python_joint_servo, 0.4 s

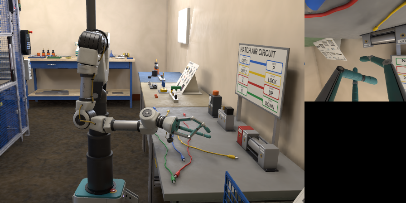R joints -9 5 13 103 -47 -19 2, 582 -489 121, 88 -45 -12, 42 68 60, 52, tips 0 53 154, 19 11 199, -19 11 199. Torso joints 422. Base. Camera 402 -1666 545, -5 97 -23, 100 5 1
arm.servo_j([-0.165, 0.091, 0.229, 1.797, -0.826, -0.330, 0.038])
arm.gripper.move(0.052)
arm.move_thumb(0.000, 0.053, 0.154)
arm.move_index(0.019, 0.011, 0.199)
arm.move_middle(-0.019, 0.011, 0.199)
torso.move(0.422)
base.move(0.000, 0.000, 0.000)

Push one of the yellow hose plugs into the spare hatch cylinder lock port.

arm.servo_j([-0.046, 0.145, 0.116, 1.778, -0.546, -0.609, 0.090])
arm.move_thumb(0.000, 0.053, 0.155)
arm.move_index(0.020, 0.011, 0.200)
arm.move_middle(-0.020, 0.011, 0.200)
